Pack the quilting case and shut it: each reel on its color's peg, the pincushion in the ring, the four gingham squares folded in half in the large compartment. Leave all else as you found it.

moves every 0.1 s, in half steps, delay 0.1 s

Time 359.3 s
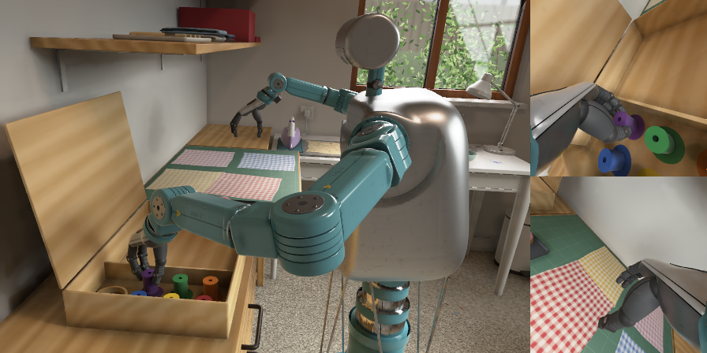C519 R489583620500600500400500497073t515503625i521591625m504591625e583550626 L447618430500600500582500442023t514472625i524433625m506434625e520559369

L500506500
hold
hold
Lt500490497i500505499m500504498
Lt500497499i500502499m500502499
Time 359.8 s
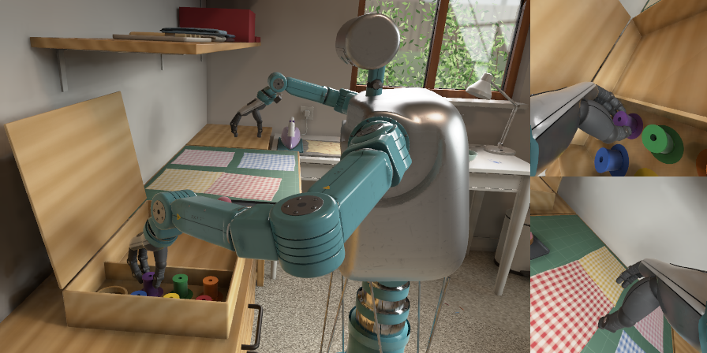C519 R489583620500600500400500497073t515503625i521591625m504591625e583550626 L447620430500600500582500442023t514472625i524433625m506434625e520559370

Lt500501500i500499500m500499500
Lt500501500i500498500m500499500
Lt500501500i500498500m500498500
Lt500502500i500497500m500497500
Lt501507500i500494500m500494500
hold
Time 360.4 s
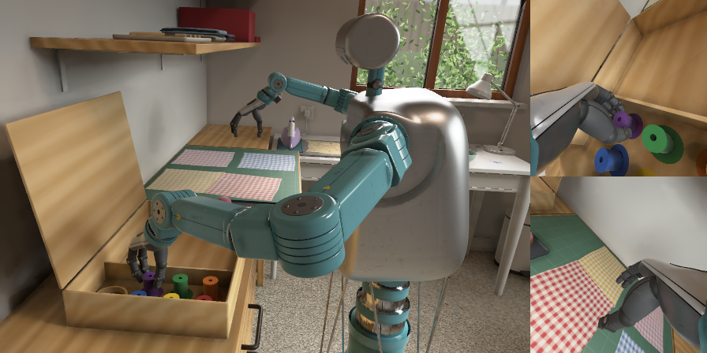C519 R489583620500600500400500497073t515503625i521591625m504591625e583550626 L447620430500600500582500442028t514474625i524431625m506432625e520559370

Li500497500
hold
hold
Lm501499500
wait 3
L500486500t500502500i500497500m500497500
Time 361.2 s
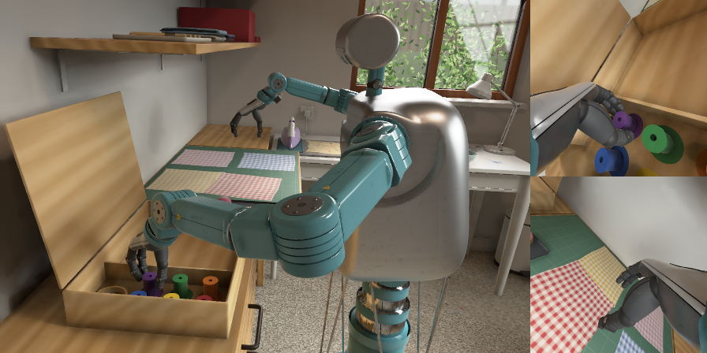C519 R489583620500600500400500497073t515503625i521591625m504591625e583550626 L447620430500600500582500442040t515481625i524426625m507426625e520559370

L501468502t500508500i500492500m500492500
L500448504t500513500i500487500m500487500
L502434511500502500500t500512500i500488500m500488500
L508432533500506500500
L513442557500510500500
